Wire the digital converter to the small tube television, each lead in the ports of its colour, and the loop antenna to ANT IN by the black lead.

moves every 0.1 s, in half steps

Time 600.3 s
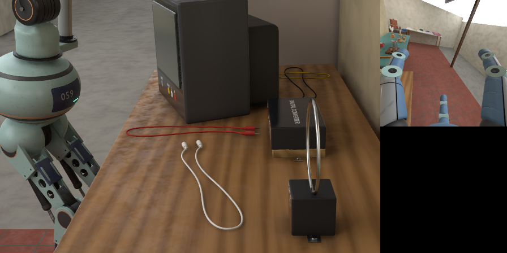C521 R418504621457507410414526544142t500418647i571541647m429541647e374469717

Rt500501500i499500500m501500500
R502512499500494500500t500512500i490494500m510494500
R502528496500484500500
R502548496503476500500t500511499i491495499m509495499
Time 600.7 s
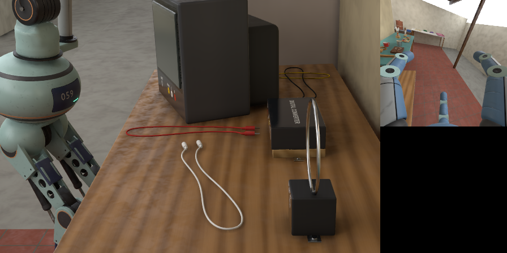C521 R419508621464507407411525537126t500429647i561535647m439535647e373469718

R506566498506470501500t500507499i491495499m509495499
R511582502511466502500t500506500i490495500m510495500
R516588505515466504500t500505500i490494500m510494500
R517588510520468503500t500505500i489494500m511494500
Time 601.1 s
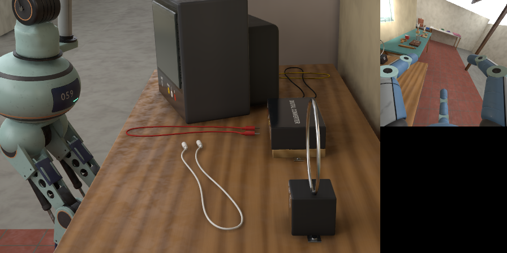C521 R422526621487515402404521516104t500437647i550529647m450529647e369468720

R520590513522470503500t500507500i490494500m510494500
R519590516525472504500t500508500i490494500m510494500
R520588517526472505500t500509500i490494500m510494500
R521588522529474506500t500509500i490494500m510494500
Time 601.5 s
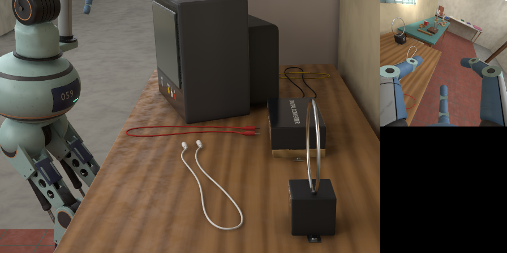C521 R427543624504530405401517501082t500445647i540523647m460523647e369468721

R522586526530476507500t500509500i490494500m510494500
R522582526529476509500t500510500i490494500m510494500
R522580526529476509500t500512500i490494500m511494500
R521578529530478507500t500512500i489494500m511494500
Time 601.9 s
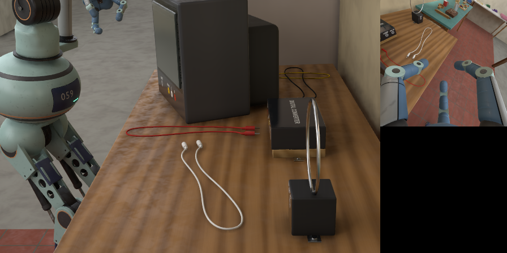C521 R432565631519552417402512485052t500460647i527516647m473515647e371469719

R524576532530478507500t500512500i491495500m509495500
R525570534529478506500t500512500i495497500m505497500
R525568534530478507500t500512500i497498500m503498500
R525566534530478507500t500504498i493496497m507496497
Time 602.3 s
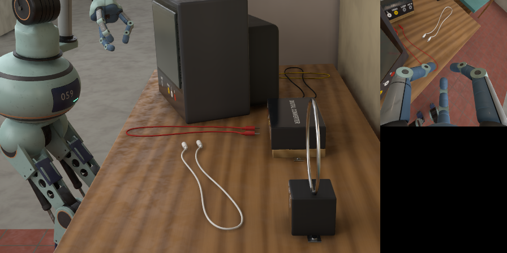C521 R438581639527570434405511472032t500474647i520512647m480511647e376470716

R528562534529476506500t500516493i477486487m523486487
R531556535529476506500t500507498i492495497m508495497
R533554535529476506500t500517493i483490489m517490489
R535550534527476503500t500495504i512508506m487508506
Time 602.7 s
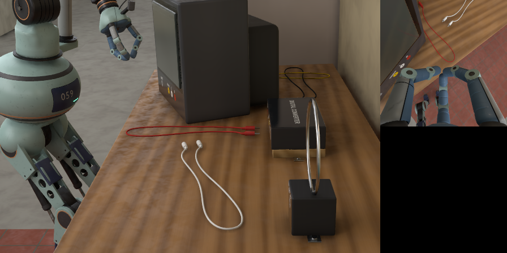C521 R445593648534583456410514458000t500488641i506502640m494502640e383471710

R535546531528474501500i512508506
R532538526524478499500
R526526518517482500500m494504503
R516514511510488500500
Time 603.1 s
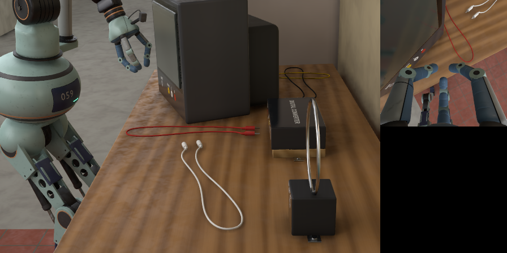C521 R451601653539589474417521448027t500478646i518510646m481511646e389474704

R506506505
hold
hold
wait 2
B500498501
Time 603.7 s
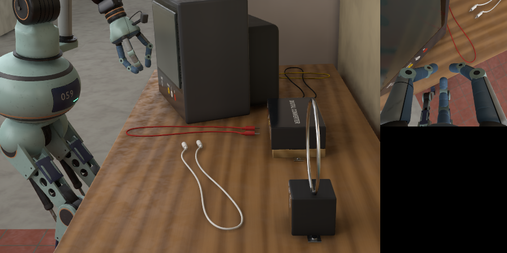C521 R452601654539589476418521447028t500478646i519511646m481511647e390475703

B501496501
B502493502
B502491503
B502489504
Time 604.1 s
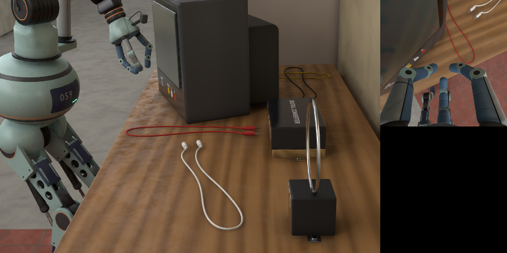C521 R452601652539589476418521447028t500478646i519511646m481511647e389475701

B502488504
B503486504
B504483505
B504481506
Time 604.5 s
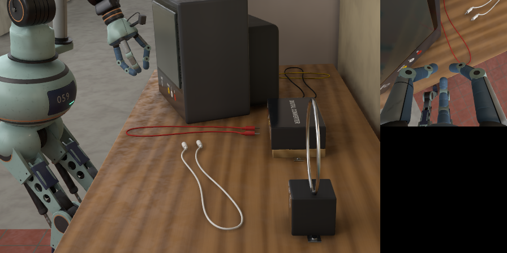C521 R451601647539589476419521446028t500478646i519511646m481511647e388475695

B504480507
B504478507
B505476508
B506474508
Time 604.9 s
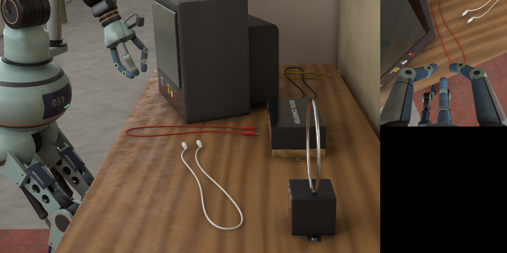C521 R450601639540589477420521444028t500478646i519511646m481511647e386475687

B506473509
B506472510
B506470510
B507469510
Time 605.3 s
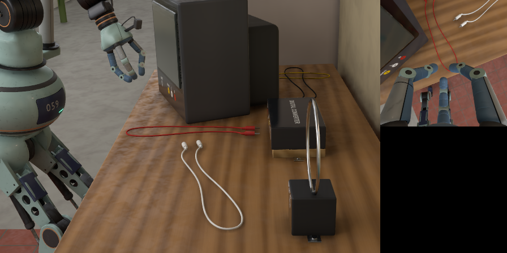C521 R449601630540589478422521442028t500478646i519511646m481511647e384475675

B507467511
B507466511
B508464511
B508463512
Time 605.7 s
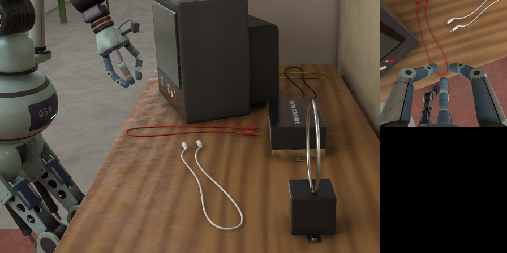C521 R448601618541589480424521439028t500478646i519511646m481511647e381475661

B508463512
B508462513
B508461513
B509461513
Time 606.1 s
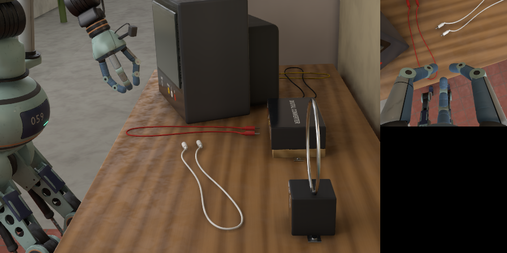C521 R447601605542589481426521436028t500478646i519511646m481511647e379475645

B509460513
B509460513
B509459513
B509459513
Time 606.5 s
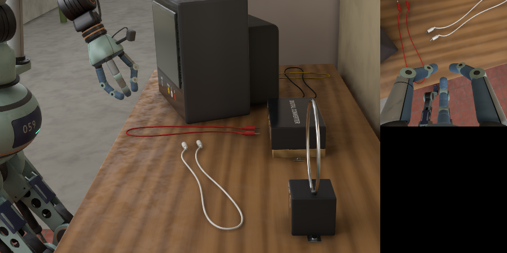C521 R448601590543589483429521433028t500478646i519511646m481511647e378475628

B508459513
B508459514
B509460513
B509459513
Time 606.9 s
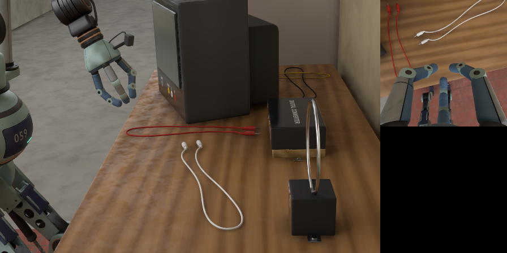C521 R448601576543589485431521431028t500478646i519511646m481511647e377475611

B509460513
B509461513
B509461513
B508462512
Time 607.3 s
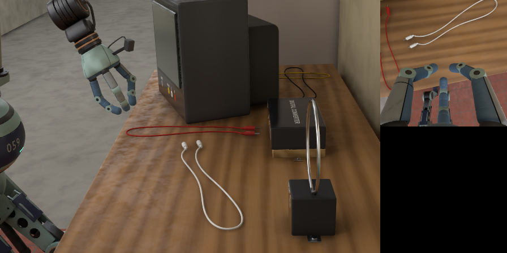C521 R449601562544589486434521428028t500478646i519511646m481511647e377475595

B508462512
B508463512
B508464512
B507465512
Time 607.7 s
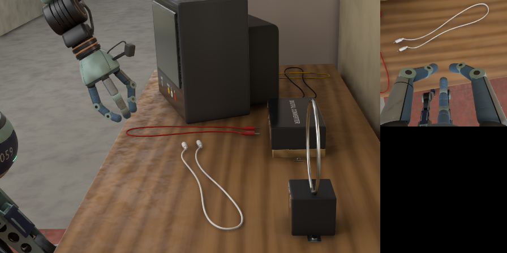C521 R451601551544589488436521426028t500478646i519511646m481511647e377475579

B507466511
B507467511
B506470510
B506471510
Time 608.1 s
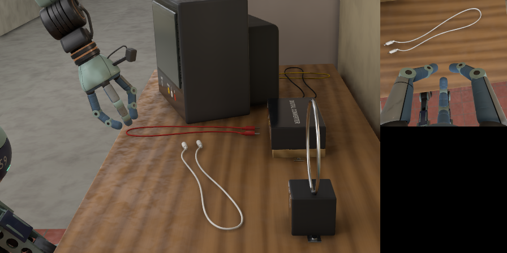C521 R453601538545589489439521424028t500478646i519511646m481511647e378475566

B506472509
B506473508
B505475508
B505476508
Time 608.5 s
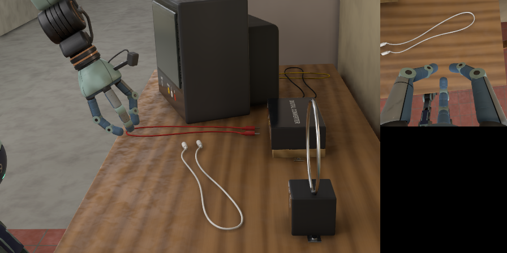C521 R454601529545589491441521422028t500478646i519511646m481511647e379475554

B505478507
B504481506
B504483506
B503484505
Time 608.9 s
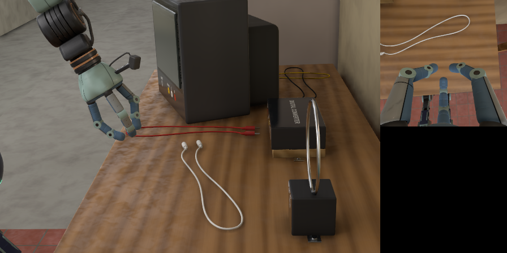C521 R456601522545589492443521421028t500478646i519511646m481511647e380475546

B503486504
B502488504
B502491504
B502493503
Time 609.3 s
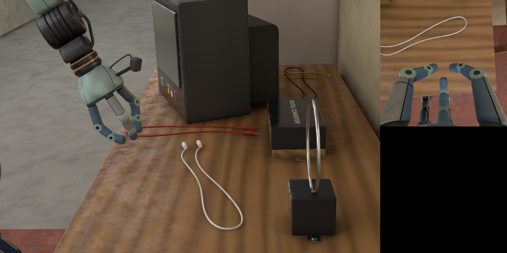C521 R457601518545589492444521420028t500478646i519511646m481511647e381475541

B501495501
B500496501
hold
hold
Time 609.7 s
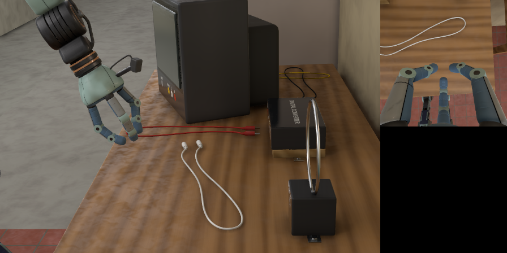C521 R457601517545589492444522420028t500478646i519511646m481511647e381475539

hold
R516504513504494501500
R529508526510486499500
R543512539516478500500
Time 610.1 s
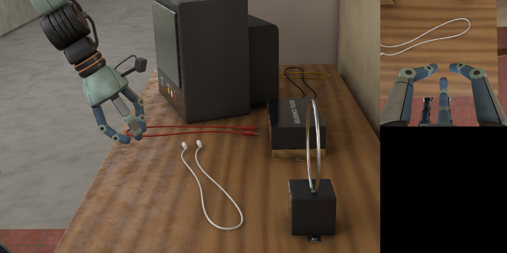C521 R460602520545589497448524418028t500478646i519511646m481511647e383476539

R551512547520472499500
R554512550520470499500
R550508551520470499500
R546506552520470499500
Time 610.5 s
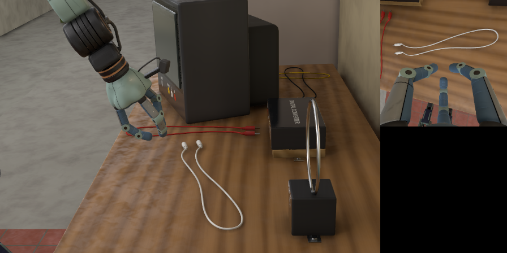C521 R471605531543588519466536413028t500478646i519511646m481511647e393481536

R542506551522468498500
R537504548520468499500
R532502545518468499500
R528502545517468502500
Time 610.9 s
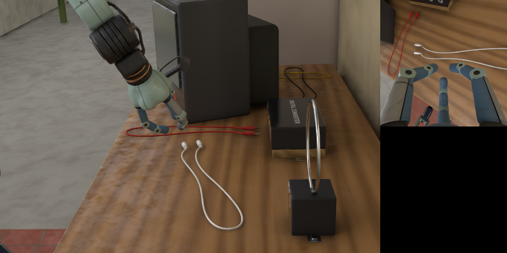C521 R478605542536584541486549414028t500478646i519511646m481511647e402487534

R525500541516468504500
R524498537512468507500
R526496537511468512500
R530496538514470515500
